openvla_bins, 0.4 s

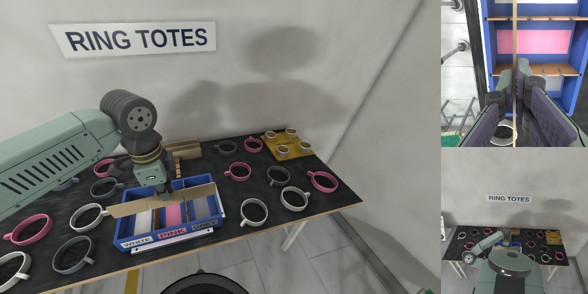R -148 126 447, 4 75 66, -25 -63 74, 2. Base. Head -13 40. Camera 547, 0 -77 -64

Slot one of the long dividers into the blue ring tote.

130 141 132 128 128 128 0 128 128 128 128 128
